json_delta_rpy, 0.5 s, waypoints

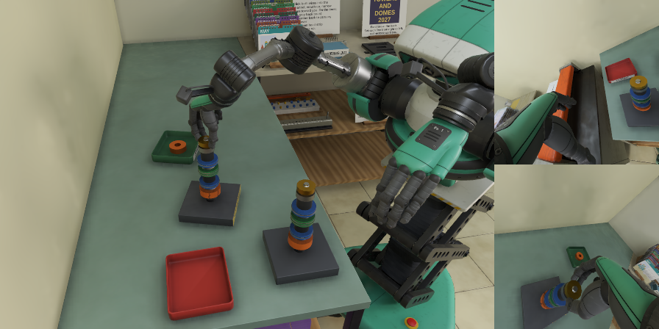R 639 -263 216, 0 0 -100, 0 -100 0, 31, tips 15 23 124, 24 69 126, 6 69 125, -10 41 66, -22 39 59. L 530 172 281, 0 0 -100, -100 0 0, 96, tips 15 12 123, 21 -106 124, 4 -106 125, -13 -107 122, -28 -104 102. Base. Camera 1006 396 691, -48 -65 -59, -80 60 -1

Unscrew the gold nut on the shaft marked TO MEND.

{"right": {"position": {"x": 0.3, "y": 0.6, "z": -0.2}, "rotation": {"roll": -0.1, "pitch": 0.1, "yaw": 14.6}, "grip": 0.13, "thumb": {"thumb_x": 6.2, "thumb_y": 47.5, "thumb_z": -23.7}, "index": {"index_x": -3.4, "index_y": -27.1, "index_z": -10.4}, "middle": {"middle_x": -0.8, "middle_y": -24.8, "middle_z": -11.6}, "ring": {"ring_x": 0.1, "ring_y": -0.1, "ring_z": -5.2}, "little": {"little_x": 1.5, "little_y": 1.1, "little_z": -4.6}}, "left": {"position": {"x": 0.0, "y": 0.1, "z": 0.0}}, "base": {"forward": 0.1, "left": 0.0, "turn_left": 0.0}}
